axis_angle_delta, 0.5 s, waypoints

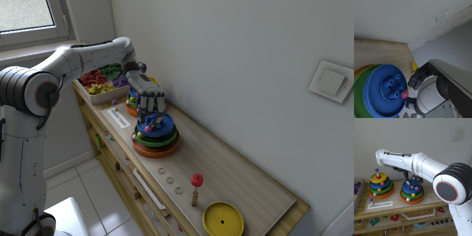R 524 156 158, -32 -27 -91, 35 -92 15, 33, tips 21 39 177, 34 93 178, 9 94 178, -14 57 93, -30 56 84. Base. Camera 215 -412 663, 49 62 -61, 79 -61 2

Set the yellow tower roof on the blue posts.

position: 0.0 -0.1 0.9; rotation: -0.25 0.94 -0.21 0.2; gripper: 3.6; thumb: 0.0 -0.2 0.0; index: 0.0 0.2 0.0; middle: 0.0 0.3 0.0; ring: 0.0 0.0 -0.1; little: 0.0 0.0 0.0
base: 0.0 0.0 0.0
